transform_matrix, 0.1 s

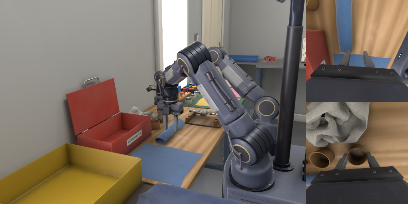R 606 -251 36, 0 1 -100, 0 -100 -1, 58. L 445 0 77, 0 0 -100, -100 0 0, 38. Camera -61 1112 560, 45 -85 -28, -89 -46 -4
right matrix: 1.000 0.001 0.001 0.606 0.001 -1.000 0.006 -0.251 0.001 -0.006 -1.000 0.036; gripper: 0.058
left matrix: 0.002 -1.000 -0.004 0.445 -1.000 -0.002 0.003 0.000 -0.003 0.004 -1.000 0.077; gripper: 0.038

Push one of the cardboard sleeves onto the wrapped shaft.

right matrix: 1.000 0.001 0.002 0.606 0.001 -1.000 0.007 -0.251 0.002 -0.007 -1.000 0.044; gripper: 0.056
left matrix: 0.001 -1.000 -0.003 0.445 -1.000 -0.001 0.002 0.000 -0.002 0.003 -1.000 0.077
